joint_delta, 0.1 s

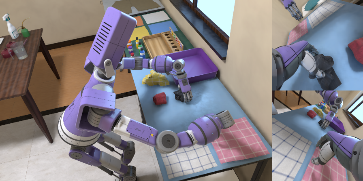R joints 93 25 -58 55 96 -83 -78, 585 -109 854, 0 0 -100, -17 99 0, 48, tips 15 15 124, 21 78 126, 4 79 125, -12 79 122. L joints 65 46 -38 86 77 -75 -54, 517 242 790, -1 15 -99, -28 95 15, 74, tips 15 -2 125, 21 -91 126, 4 -91 125, -13 -92 122. Torso joints 404. Base. Camera 302 -881 1876, -6 75 -66, 99 -3 -13

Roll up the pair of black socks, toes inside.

R500500500500500500500501t500500500i500500500m500500500r500500500 L494504508500511504492483t500490500i500510500m500506500r500510500 B500500500
